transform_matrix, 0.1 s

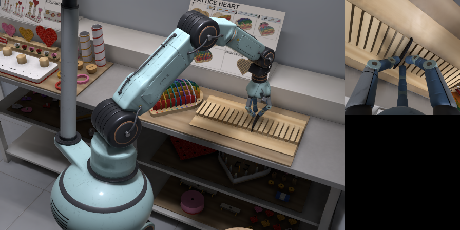R 569 -51 860, 2 -6 -100, -42 90 -6, 16, tips 0 -16 146, 14 8 146, -14 8 147. Base. Camera -546 -914 1906, 49 62 -61, 78 -62 0
matrix: -0.905 -0.425 0.017 0.569 -0.425 0.903 -0.057 -0.051 0.009 -0.059 -0.998 0.860; gripper: 0.016; thumb: 0.000 -0.016 0.146; index: 0.014 0.008 0.146; middle: -0.014 0.008 0.147
base: 0.000 0.000 0.000

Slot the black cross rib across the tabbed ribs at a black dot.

matrix: -0.905 -0.425 0.018 0.569 -0.425 0.903 -0.057 -0.051 0.008 -0.059 -0.998 0.856; gripper: 0.015; thumb: 0.000 -0.015 0.147; middle: -0.013 0.007 0.146
